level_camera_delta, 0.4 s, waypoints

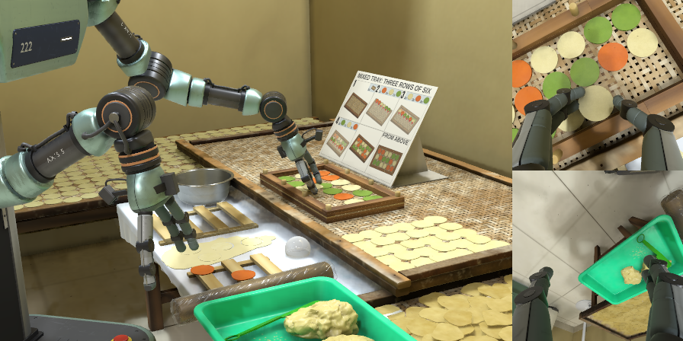R -153 424 1031, 19 98 -6, 28 0 96, 126, tips 0 -75 146, 12 74 147, -12 74 147. L 126 555 1824, 42 91 4, -11 9 -99, 43, tips 0 30 145, 12 -26 146, -12 -34 147. Base. Camera 653, -1 27 96, 100 5 0

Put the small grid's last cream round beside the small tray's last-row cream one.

R500500500m500500500 L500506500500500500485t500494499i500499500m500509499
